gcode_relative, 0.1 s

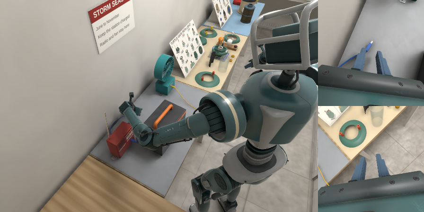R 481 -374 234, 57 4 -82, 7 -100 1, 26. L 575 378 50, 49 -38 -78, -69 -72 -8, 26. Base. Camera -282 587 1053, 62 -26 -74, -40 -92 -1

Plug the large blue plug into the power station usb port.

G4 P0
